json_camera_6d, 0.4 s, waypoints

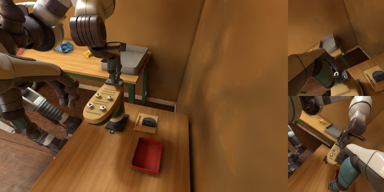R -213 42 305, -5 77 63, 23 -61 76, 76, tips 21 10 154, 30 106 155, 6 106 154. L -138 -89 615, -5 77 64, -10 63 -77, 12, tips 22 -41 153, 33 -73 154, 8 -73 153. Camera 632, 5 -77 -64
{"right": {"position": [-0.213, 0.042, 0.305], "rotation": [-0.971, -0.188, 0.147, 0.233, -0.607, 0.760], "gripper": 0.076, "thumb": [0.021, 0.010, 0.154], "index": [0.030, 0.106, 0.155], "middle": [0.006, 0.106, 0.154]}, "left": {"position": [-0.138, -0.089, 0.615], "rotation": [0.994, 0.103, -0.047, -0.102, 0.629, -0.771], "gripper": 0.012, "thumb": [0.022, -0.041, 0.153], "index": [0.033, -0.073, 0.154], "middle": [0.008, -0.073, 0.153]}}

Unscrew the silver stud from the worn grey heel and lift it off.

{"right": {"position": [-0.213, 0.042, 0.305], "rotation": [-0.971, -0.188, 0.148, 0.233, -0.607, 0.760], "gripper": 0.076, "thumb": [0.022, 0.010, 0.154], "index": [0.030, 0.106, 0.155], "middle": [0.006, 0.106, 0.154]}, "left": {"position": [-0.137, -0.088, 0.615], "rotation": [0.941, 0.249, -0.230, -0.336, 0.587, -0.737], "gripper": 0.024, "thumb": [0.022, -0.034, 0.153], "index": [0.033, -0.082, 0.154], "middle": [0.008, -0.083, 0.154]}}
